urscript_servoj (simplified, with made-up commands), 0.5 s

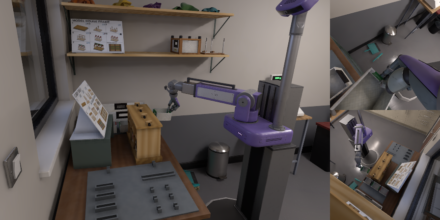R joints 53 91 86 -11 -87 113, 398 -499 192, 48 1 -88, -84 -29 -46, 0, tips 15 39 123, 23 54 121, 7 53 123, -8 29 65, -17 31 56. Torso joints 710. Base. Camera 913 1125 757, -27 -91 -31, -96 27 3
servoj([0.9255, 1.5841, 0.086, -0.1987, -1.5160, 1.9658])
rq_move(255)
set_thumb([0.015, 0.039, 0.123])
set_index([0.023, 0.054, 0.121])
set_middle([0.007, 0.053, 0.123])
set_ring([-0.008, 0.029, 0.065])
set_little([-0.017, 0.031, 0.056])
set_torso([0.710])
set_base([0.000, 0.000, 0.0000])

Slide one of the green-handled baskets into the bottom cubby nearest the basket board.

servoj([0.8288, 1.4716, 0.080, -0.2165, -1.4912, 2.1847])
set_thumb([0.016, 0.058, 0.114])
set_index([0.022, 0.050, 0.120])
set_middle([0.005, 0.040, 0.116])
set_ring([-0.008, 0.029, 0.063])
set_little([-0.017, 0.031, 0.058])
